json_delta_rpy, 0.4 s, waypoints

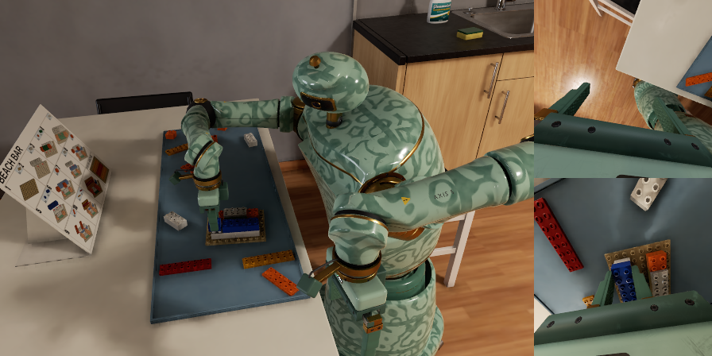R 497 -52 63, -1 0 -100, -24 -97 0, 30. L 352 433 194, 0 0 -100, 0 -100 0, 110. Base. Camera 590 838 792, -22 -80 -56, -95 29 -5

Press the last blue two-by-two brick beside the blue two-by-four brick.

{"right": {"position": {"x": -2.4, "y": 0.7, "z": -2.5}, "grip": 0.19}, "left": {"position": {"x": -0.1, "y": 0.0, "z": 0.0}}, "base": {"forward": 0.0, "left": -0.1, "turn_left": 0.0}}
